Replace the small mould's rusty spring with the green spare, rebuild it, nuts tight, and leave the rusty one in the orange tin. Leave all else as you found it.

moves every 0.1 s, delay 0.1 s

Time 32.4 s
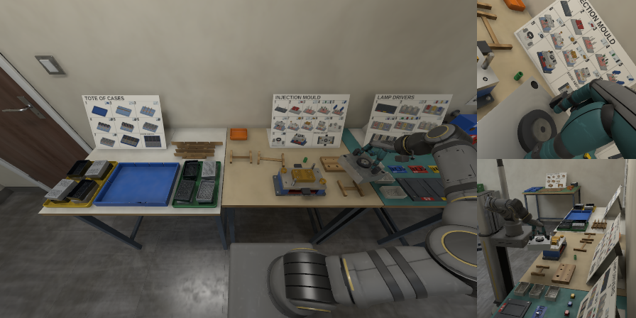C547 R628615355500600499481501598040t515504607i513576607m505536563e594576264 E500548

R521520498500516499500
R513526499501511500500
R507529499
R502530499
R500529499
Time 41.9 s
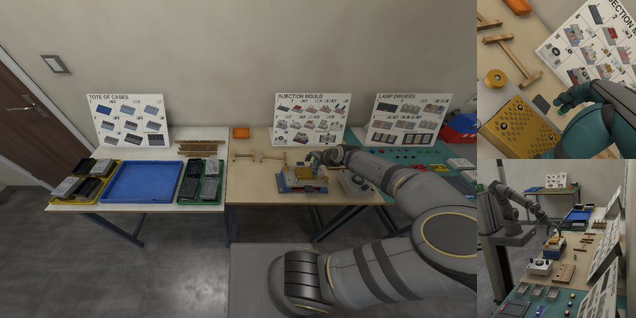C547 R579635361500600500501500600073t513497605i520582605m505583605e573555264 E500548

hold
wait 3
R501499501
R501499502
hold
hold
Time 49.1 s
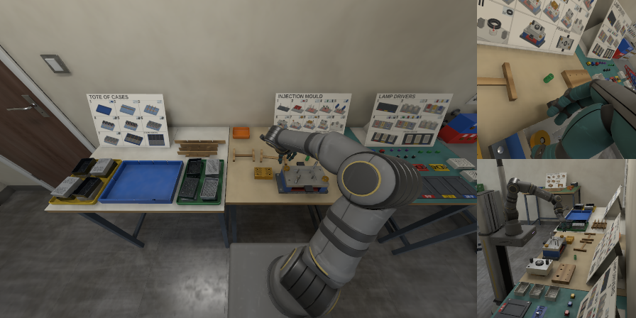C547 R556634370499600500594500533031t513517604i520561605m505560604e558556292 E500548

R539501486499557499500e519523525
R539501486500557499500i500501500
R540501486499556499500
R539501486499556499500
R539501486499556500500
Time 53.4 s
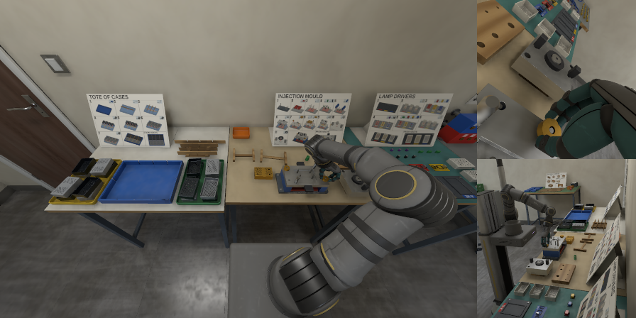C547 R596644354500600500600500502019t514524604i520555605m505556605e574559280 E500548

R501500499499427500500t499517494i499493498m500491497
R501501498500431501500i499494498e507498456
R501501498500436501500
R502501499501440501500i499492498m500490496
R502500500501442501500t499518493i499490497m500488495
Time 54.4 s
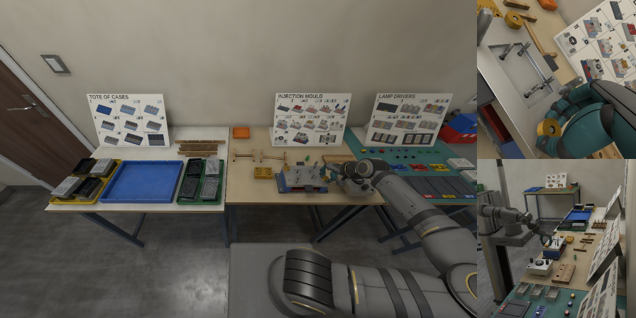C547 R596644354502600499456502590019t513525604i520555605m505556605e601591257 E500548

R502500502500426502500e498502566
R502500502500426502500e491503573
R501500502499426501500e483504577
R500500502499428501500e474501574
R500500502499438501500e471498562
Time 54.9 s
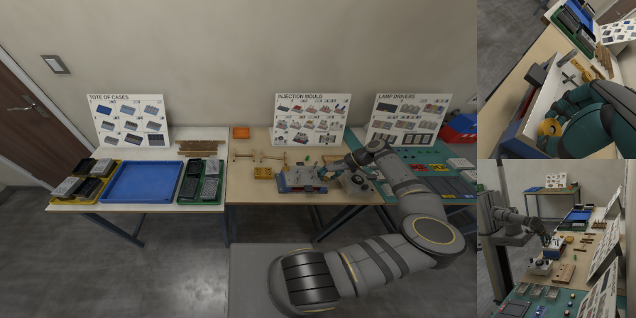C547 R597644354501600501400501499018t513525604i520555605m505557605e597591286 E500548

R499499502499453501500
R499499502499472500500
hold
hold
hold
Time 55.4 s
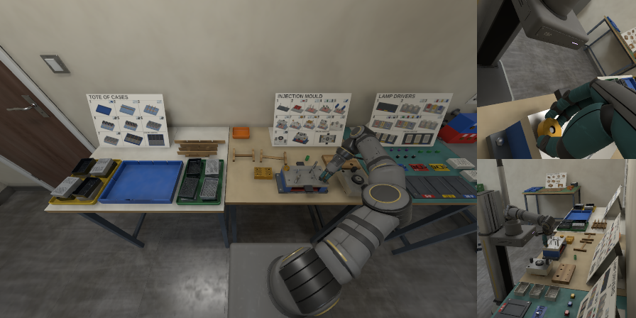C547 R597644354500600501415500447019t513525604i520555605m505556605e590592297 E500548

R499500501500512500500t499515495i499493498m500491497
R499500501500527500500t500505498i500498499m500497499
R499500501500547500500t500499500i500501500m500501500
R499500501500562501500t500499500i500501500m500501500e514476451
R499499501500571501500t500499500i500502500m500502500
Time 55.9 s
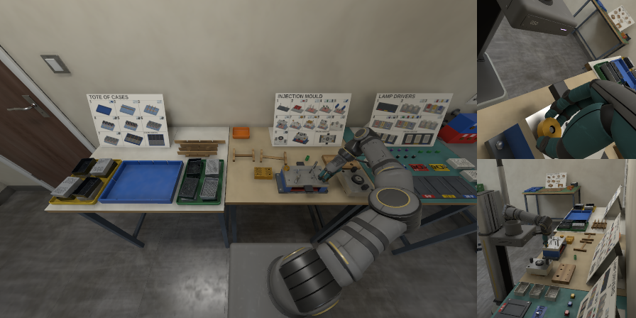C547 R597644354501600501402501480022t513523604i521556605m505558605e595588287 E500548

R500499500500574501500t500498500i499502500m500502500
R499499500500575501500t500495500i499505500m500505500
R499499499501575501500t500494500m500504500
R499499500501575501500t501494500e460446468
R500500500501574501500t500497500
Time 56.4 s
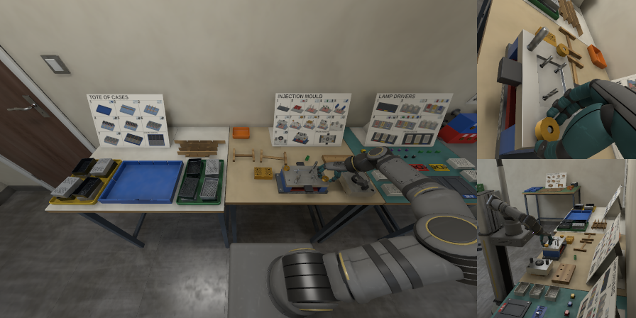C547 R596644354502600499438501579032t512517604i520562605m505562605e588568265 E500548

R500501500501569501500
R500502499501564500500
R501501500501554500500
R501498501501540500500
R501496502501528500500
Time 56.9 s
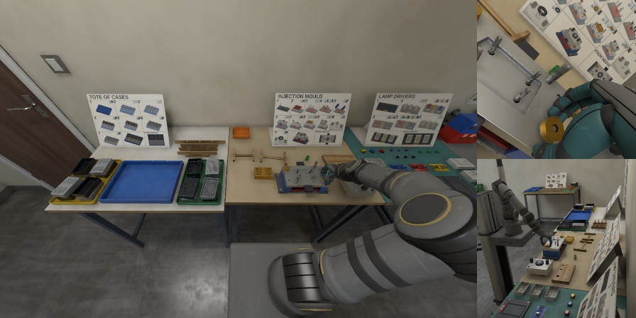C547 R596645353500600499529501596035t513515604i520562605m505563605e562551273 E500548

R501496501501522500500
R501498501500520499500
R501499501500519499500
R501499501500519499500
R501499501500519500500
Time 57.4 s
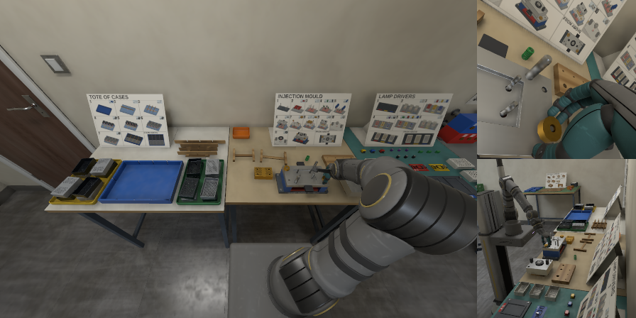C547 R596645354500600500558500582035t513515604i520562605m505563605e556549276 E500548

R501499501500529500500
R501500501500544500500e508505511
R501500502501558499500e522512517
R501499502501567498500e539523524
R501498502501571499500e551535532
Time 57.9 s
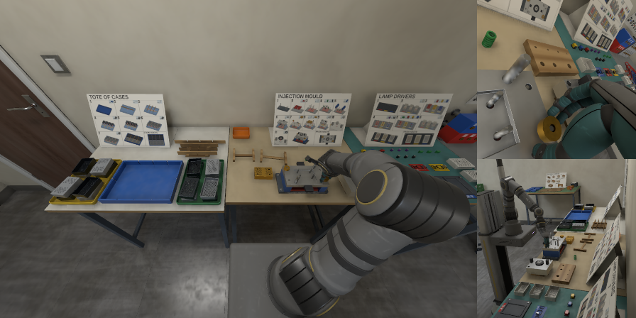C547 R596645354500600500594501535035t513515604i520562605m505563605e562553281 E500548

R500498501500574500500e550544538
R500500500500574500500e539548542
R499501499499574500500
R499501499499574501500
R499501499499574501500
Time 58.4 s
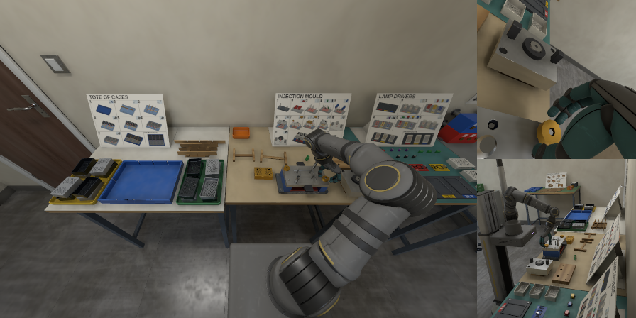C547 R597644354501600501573500432035t513515604i520562605m505563605e577571298 E500548

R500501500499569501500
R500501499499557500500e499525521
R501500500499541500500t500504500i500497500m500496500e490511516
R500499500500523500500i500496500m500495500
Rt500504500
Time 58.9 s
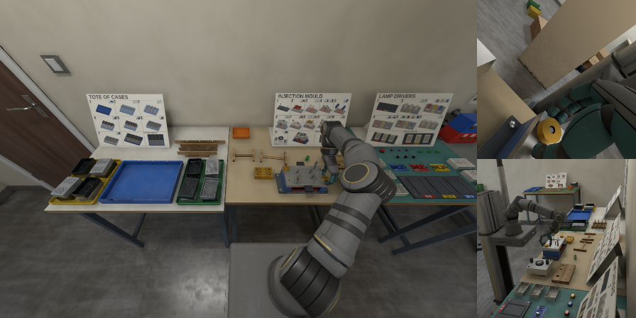C547 R597644354500600499494499400032t513516604i520561605m505561605e575581307 E500548

Rt500503500i500496500m500495500
Rt500503500i500497500m501500500
Rt500503501i500496501m500501500
Ri500501501m500501500
Rt500503500i500501500
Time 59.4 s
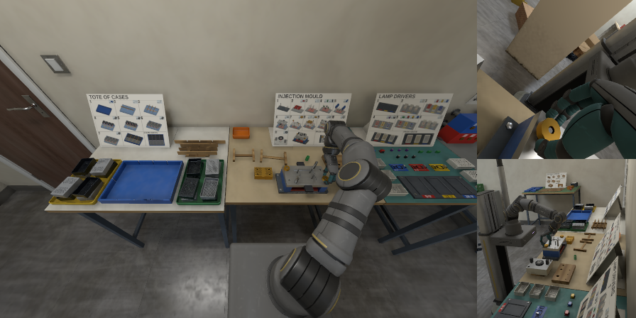C547 R597644354500600500489500401025t513521604i520557606m506559605e576581307 E500548

R500500501t500503499i500497499m500497499
Rt501508497i499494498m500494498
R500500500500496500500t500507498
R499500500500485500500t501508498e501495496
R499500500500470500500t501509498i499494499m500494499e503490491
R499500500500452500500t501511497m500494498
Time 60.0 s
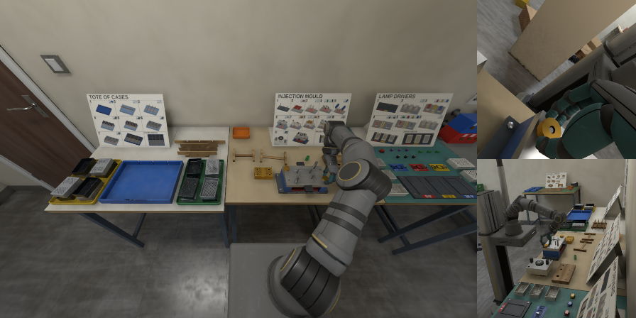C547 R597644354500600500499500400021t514523604i520556605m505557605e576580306 E500548

R500499500500438500500t499513496i499493498m500494498e500472476
R499499500500429500500t499514496i499492498m499493498e501468468
R499499500500427500500t499516495
R499499500500426500500t499517495m500492498
R500499500500426500500t499518494i499491497m500491497
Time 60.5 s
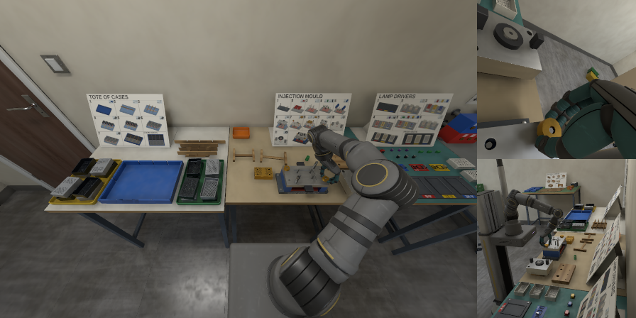C547 R597644354500600500582500443019t514524604i519555605m505556605e576566292 E500548

R500499499500426500500
R500499499500427500500
R500500498500427500500e490479449
R500500498500428500500
R501500498500432500500e511501457
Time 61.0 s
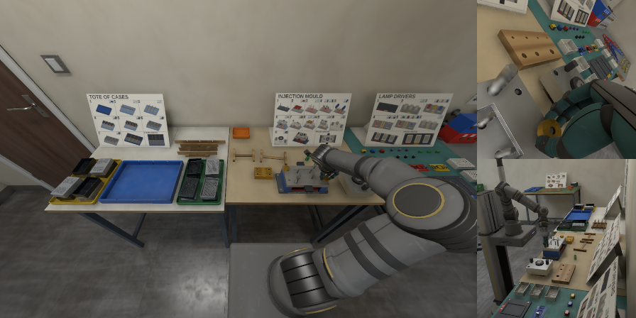C547 R596644354500600500587500549019t514524604i520554605m505556605e573556271 E500548

R501500499500437501500
R502500499501441501500
R503499500501442501500
R503499500501440501500
R503500500500435501500e549587491
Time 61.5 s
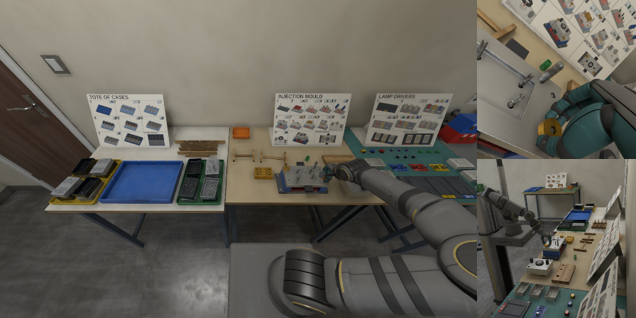C547 R596644354502600499511501599019t514525604i520555605m505557605e594576253 E500548

R503501500500430502500t498517494i499491498m500490496e531563517
R502501501499427502500e515531540
R502500501499426502500e503506558
R502500502499426502500e496501569
R502500502500426502500e489502574
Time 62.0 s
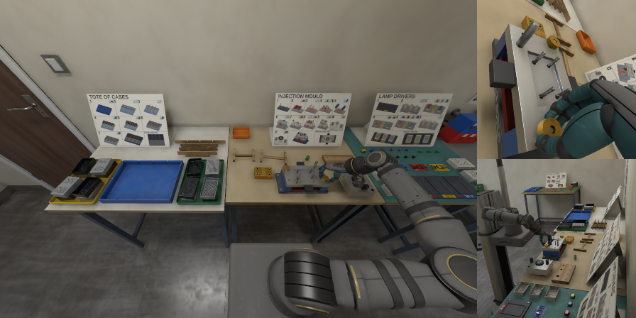C547 R597644354502600500418502558018t514525604i520555605m505557605e601591269 E500548

R501500502499426502500t497517494e480503576
R500500502499430501500e473500572
R500499502499441500500e473499558
R500499502499457500500
R499499502499475500500
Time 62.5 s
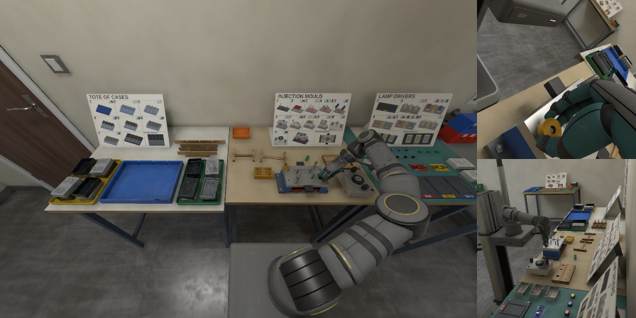C547 R597644354500600501408501460018t513525604i520555605m505557605e592591295 E500548

hold
hold
hold
R499500501500513500500t497515496i499492498m500491497
R499500501500528500500t498507498i499496499m500496499
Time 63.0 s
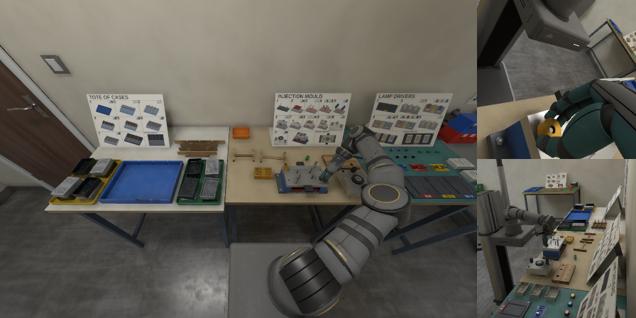C547 R597644354500600500415501447019t513525604i520555605m505557605e591592297 E500548

R499499501500547500500t501500500i500501500m499500500e513484465
R499500502500562500500t501499500m500501500
R499500501500571501500t501499500i500502500m500502500
R500499501500575502500t500498500i500502500m500502500e500462439
R500499500501576502500t500497500i499503500m500504500
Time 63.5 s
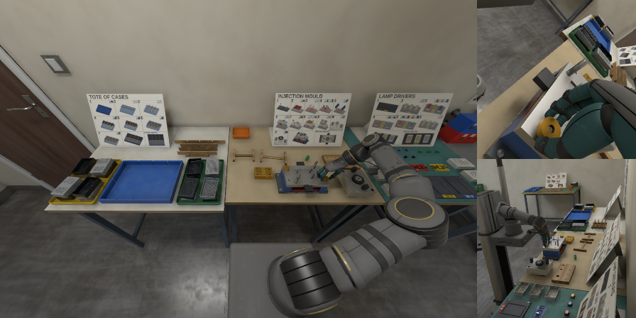C547 R597644354502600500402502522024t513522604i521558606m505559605e595581276 E500548

R499499500501576502500t500495500i499506500
R499500500501576502500t500495500i500505500
R499500500501575502500i500503500e446444488
R500501500500571501500
R501502499500566500500
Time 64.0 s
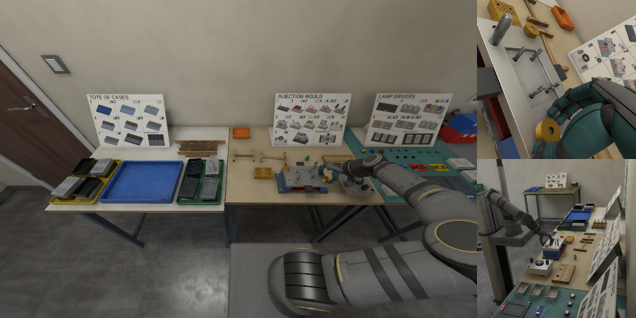C547 R596644354501600499477501597034t513516604i520563606m505562605e578559266 E500548

R502500500501555500500
R502497501502541500500m501500500
R502496502502529500500
R501496502501523500500
R500498501500520500500
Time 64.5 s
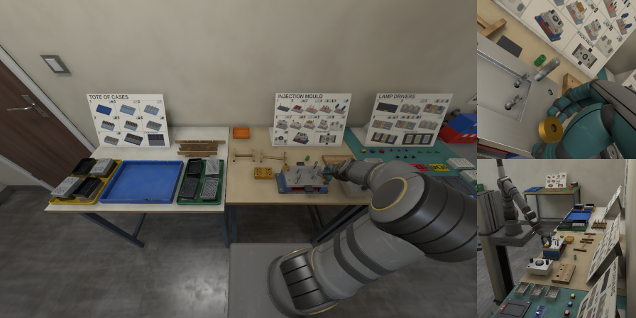C547 R596645354500600500544500590035t513515604i520563606m506562605e557550275 E500548

R501498501500520500500
R501499501500520499500
R502499501500522499500
R501500501500533499500
R501500501501548500500e511507513
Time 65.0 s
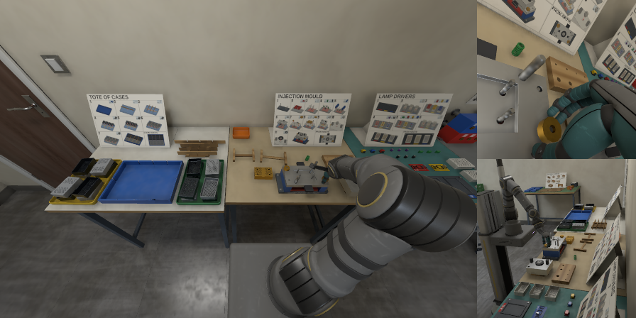C547 R596644354500600499569501572035t513515604i520563606m506562605e555549277 E500548

R501499502501561499500e528515519
R501498502501569499500e545526526
R501498502501573499500e552538534
R500499501500574500500e547546540
R500500500500574500500
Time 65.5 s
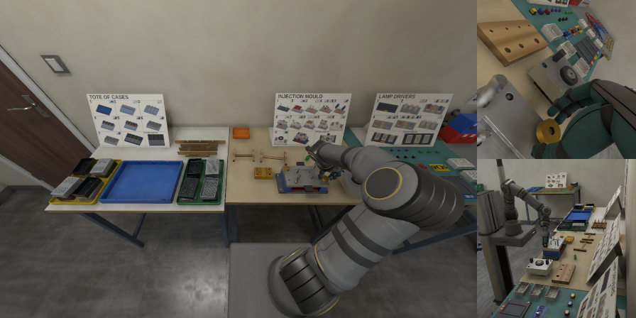C547 R597644355500600501599500486035t513515604i520563606m506562605e572561288 E500548

R500501499499574501500
R499501499499574501500
R499501499499574501500
R499501500499566500500
R500501499499553500500i500499500m500499500e497521519
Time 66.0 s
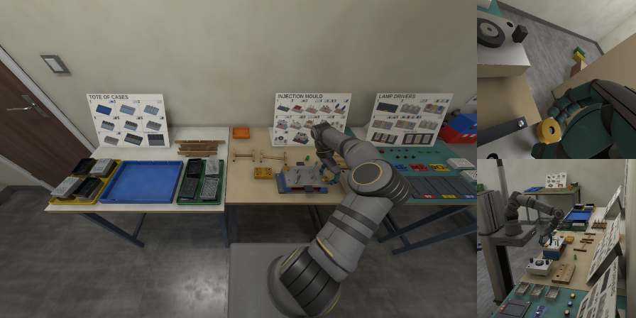C547 R597644354500600501530501405035t513515604i520563606m506562605e577579304 E500548

R501500500500535500500t500505500i500494500m500495500e490508514
R501499500500518500500
Ri500494500m500495500
Rt499504500i500496500m500499500
Rt499503500i500499499
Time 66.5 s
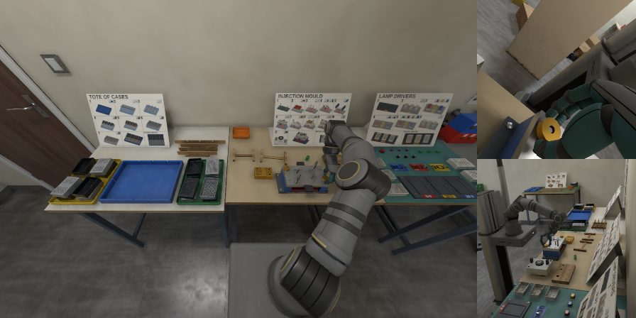C547 R597644354500600500489500401026t513520604i520557606m506559606e575581308 E500548

Rt500504500
Rt500502499i499496499m499496499
Rt501507498i499493499m499494498
Rt501511497i499491498m499492497
Rt501513497i499491498m500492497
R499500501500492500500t501515496i499491498m500491497
R499500501500480500500t502516495i498490498m500490497e504495493
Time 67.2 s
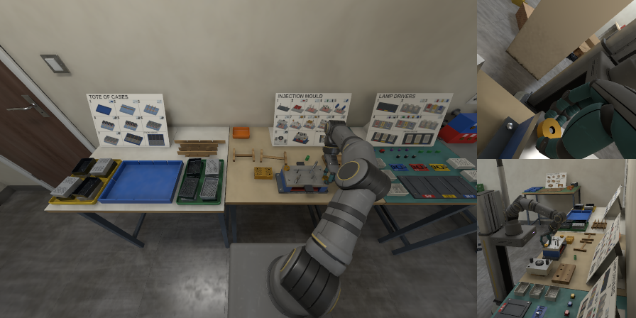C547 R597644354500600500492500400020t513523604i520555605m505557605e575581307 E500548

R499500501500462500500i498490497
R499499501501445500500t501518494i498489497m500489496
R499499500500433500500t499518494e502470472
R499499500500428500500
R499499500500426500500
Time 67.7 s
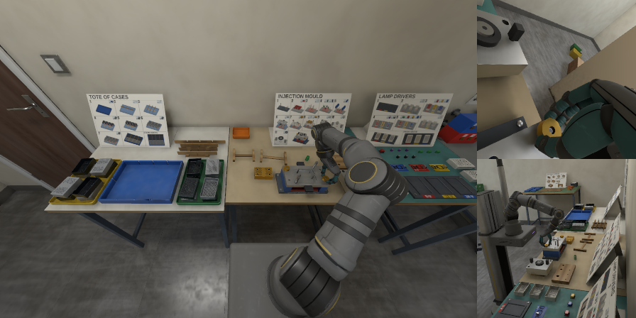C547 R597644354500600500565500424019t514524604i520554605m505556605e576571298 E500548

R499499500500426500500t499516495i499491497m500492497
R499499500500426500500t499513496i499493498m500493498
R500499499500427500500t499512497i499494498
R500500499500427500500t499511497m500494498
R500500499500427500500t499510497i499495498m500495498
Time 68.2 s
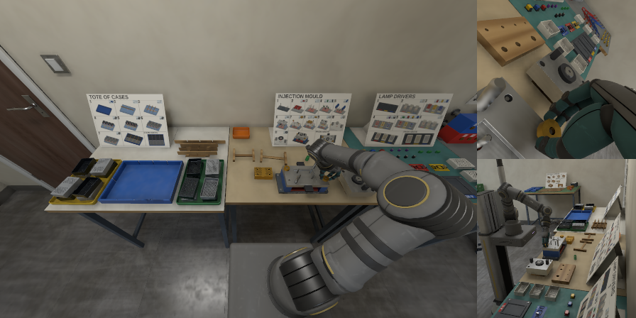C547 R597644354500600500597500526019t513523604i520553605m506556605e573557277 E500548

R500500498499429500500t498509498i499496499e503494455
R500500498500434500500
R501500499501439500500t499513496i498493498m499493498
R502500499501441501500t499515495i498490497m499490497
R503499500501441501500
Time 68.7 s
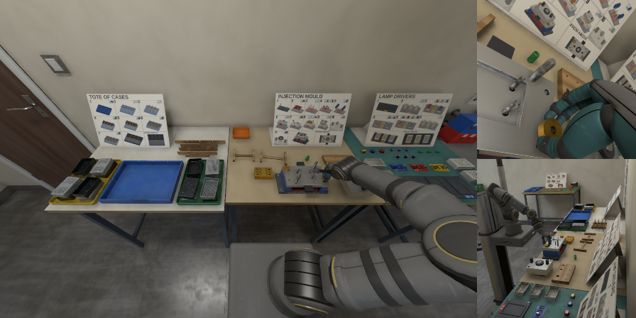C547 R596644354501600499530501595019t513524604i520554605m505557605e584564258 E500548

R504499500500438501500
R504500500500433501500e542579501
R503501500499429502500t498514496i499492498m500492497e524549527
R503501500499426502500e510520548
R502500501500426502500e500502562
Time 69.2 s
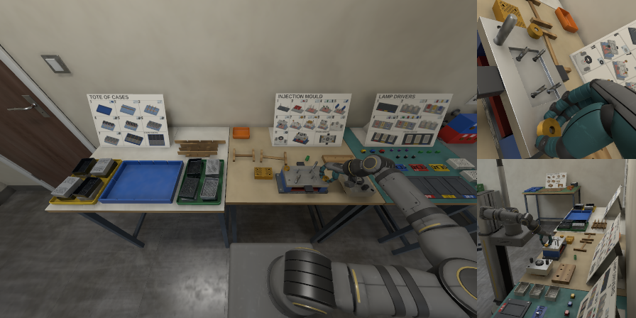C547 R597644354502600499435502576019t514524604i521554606m505557605e602591260 E500548

R502500502500426502500t497511497m500493498e493501571
R502500502500426502500t497510497i498493498e486504575
R501500502499426501500e477502578
R501500502499434501500t497509498m500494498e473501567
R500499502499446500500t497508498e473498552
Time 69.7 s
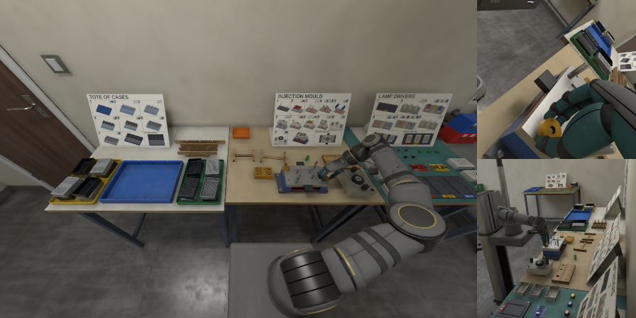C547 R597644354500600501403501476019t513524604i520554606m505557606e595591290 E500548

R500499502499464500500i499493498
Ri499494498
hold
hold
R500500502499502500500
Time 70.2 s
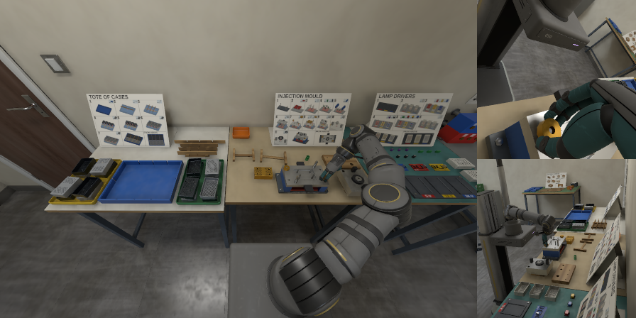C547 R597643354500600501415501447020t513523604i521554605m506557606e590591297 E500548

R500500502499513500500t498504499i499497499m500497499
R500499501500527500500t500499500i500500501m500499500
R500499501500546500500i500501500m500501500
R499499501500561500500t500498500i500501500m500501500e514476450
R499499501500571501500t500498500i500502499m500502500
